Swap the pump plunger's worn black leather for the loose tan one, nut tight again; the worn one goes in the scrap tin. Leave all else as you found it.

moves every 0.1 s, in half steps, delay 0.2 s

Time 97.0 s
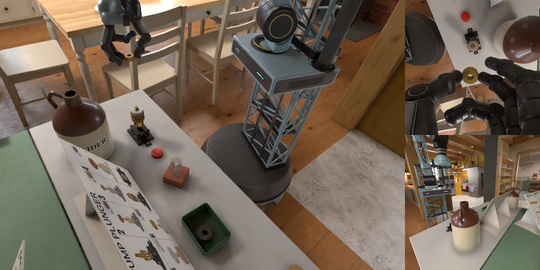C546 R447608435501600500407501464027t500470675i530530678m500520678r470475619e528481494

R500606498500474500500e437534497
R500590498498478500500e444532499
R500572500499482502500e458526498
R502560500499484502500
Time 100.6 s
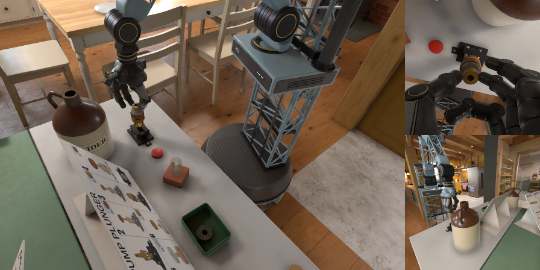C546 R448649431500600500437501578028t500470675i530530678m500521678r470475619e514493471

R502502501502598500500m500510500e520500464
R500500500500598500500t500504500m500499500
R500500500500594500500m500494500
R500500502500560502500t500504500m500492500
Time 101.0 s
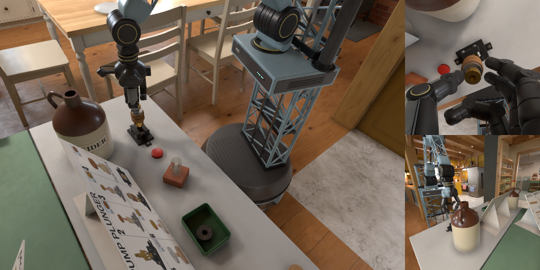C546 R449649431500600499514501599034t500474676i530530678m500531679r470475619e518493463

R500500502502522501500t500504500
Rt500504500
Rt500505500m500498499
R500500500500500500500m500497499
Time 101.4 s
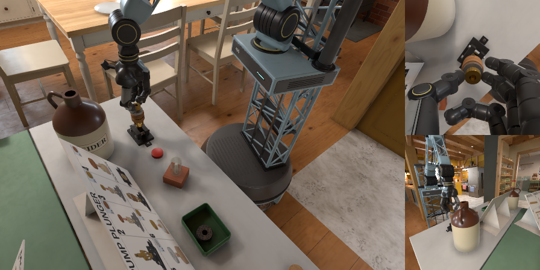C546 R449649431500600500532500595028t500475676i530530678m500526679r470475619e520493460

Rt500505500m500495498
Rm500494498
Rm500493497
Rm500492497
Rt500503499m500495498
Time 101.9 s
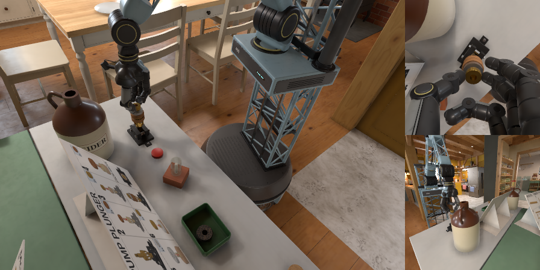C546 R449649431500600500532500595027t500475677i530530678m500525678r470475619e520493460

Rt500501500m500499500
R500500502500498500500t500499500m500501500
Ri500501500m500501500
R500500500500498500500t500499500i500502500m500501500r500501501
R500500500500496500500m500502500r500502501
R500500500500482500500t500495499i500505500m500504500r500514528
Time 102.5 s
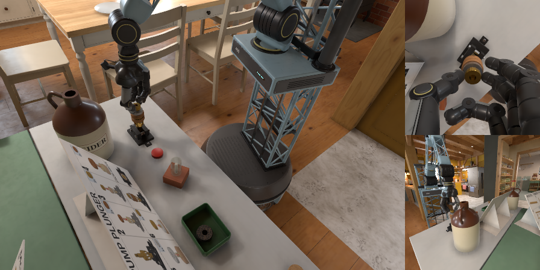C546 R449649431500600500531500595030t500473678i530531678m500527678r470475620e520493460

R500500502500446500500t500491498i500507500m500506500r500526542
R500500502500414500500t500493498i500505500m500504500r500532540
R500500502500402500500t500497499i500502500m500501500r500528526
R500500500500400500500i500499500m500499500r500528517
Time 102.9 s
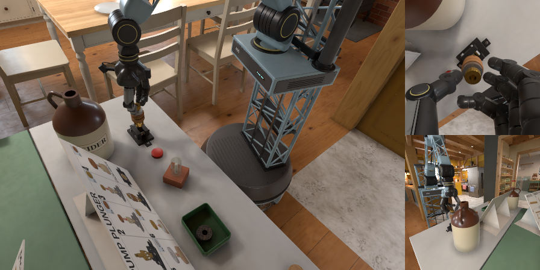C546 R449649431500600500486500599042t500466676i530537678m500532678r470502663e518493464

R500500500500398500500t500501500i500498500r500522511
R500500502500398500500i500497500r500515506
R500500502500400498500i500497500e474504544
R500500502500400498500i500497500r500504501
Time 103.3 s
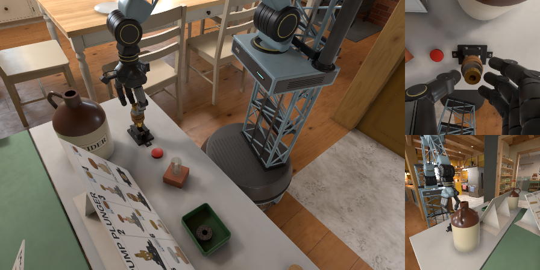C546 R449649431500600500428500569041t500467676i530536678m500531678r470527677e514493471

R499502502500400500500i500497500
R500502500500400500500i500497500
R500500500500400500500
R500500502500400498500e475510547
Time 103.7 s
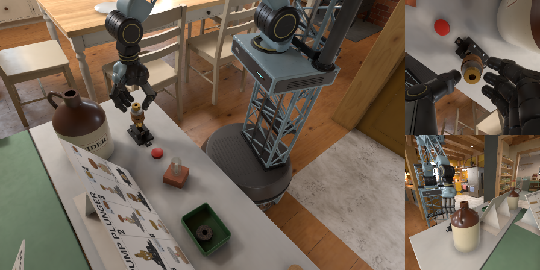C546 R449650431500600501400500492041t500467676i530532678m500531678r470530678e509494479

R500500502500398498500
R499500502500398498500
R500500500500400500500
R500500500500400500500
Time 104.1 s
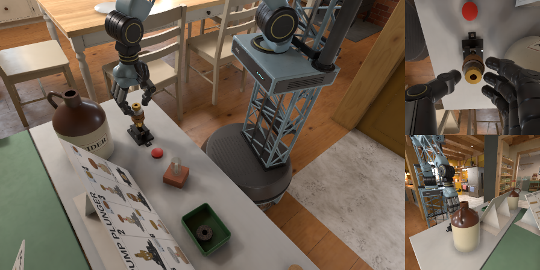C546 R449650432500600500433500426041t500467676i530531678m500531678r470530678e504496489

R500500500500400498500e470518546
R500500500500400498500
R498500500500400500500
R500500500500400500500
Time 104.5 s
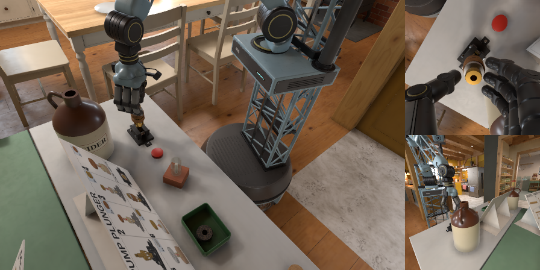C546 R449650432500600500492500400041t500467676i530531678m500531678r470530678e498499498

R500502500500402498500e471528548
R498502500500404498500
R498500500500404500500
R500500498500404500500
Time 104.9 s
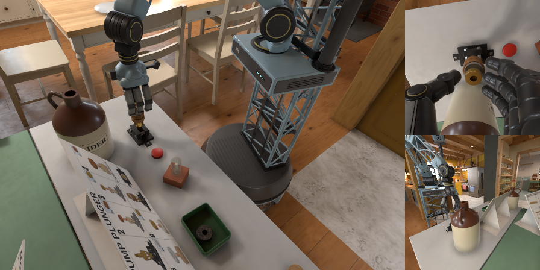C546 R449650432500600500561500421041t500467676i530531678m500531678r470530678e493505507

R502500500500404500500e472532544
R500500500500404498500
R500500500500404498500
R500502500500406500500
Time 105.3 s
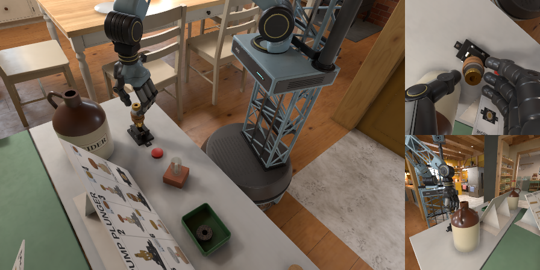C546 R449649432500600500599500489041t500467676i530531678m500531678r470530678e487512516

R500502500500408500500
R502500500500408500500e476540537
R500500500500408500500
R500500500500436500500
